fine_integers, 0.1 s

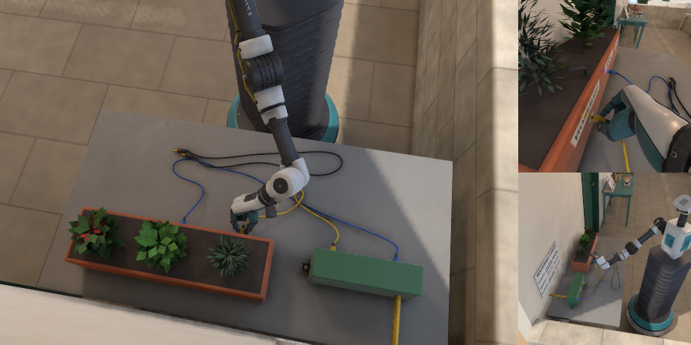R 560 -472 859, 40 -37 -84, -68 -73 0, 2, tips 15 34 124, 16 57 126, 7 46 63, -10 43 56, -22 42 51. Base. Camera 856 -524 2075, -33 14 -93, 48 88 -4
56040,-47157,85950,26346,-10300,7796,238,1466,3405,12369,1583,5726,12560,672,4560,6258,-1007,4262,5601,-2198,4187,5105,0,0,0

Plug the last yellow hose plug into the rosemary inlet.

55895,-47063,85932,26418,-10196,7796,67,1566,3305,12369,1583,5826,12560,667,4514,6282,-1016,4280,5565,-2162,4192,5120,-6,-8,-6
